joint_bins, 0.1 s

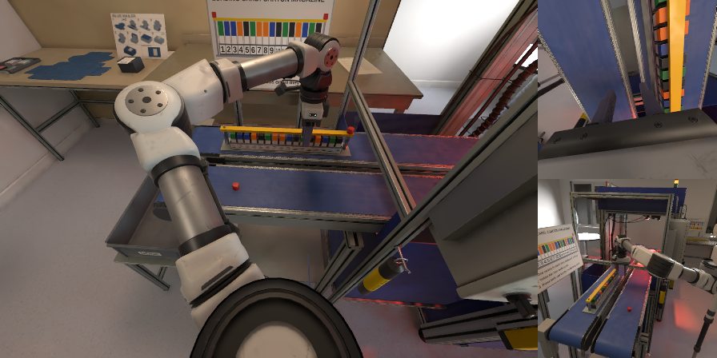R joints -43 111 86 94 68 93 -143, 752 -62 1020, -2 1 -100, 100 1 -2, 42. Torso joints 605. Base. Camera 248 6 1394, 66 5 -75, 8 -100 0

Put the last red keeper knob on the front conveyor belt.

142 129 131 115 128 130 128 98 128 128 128 128
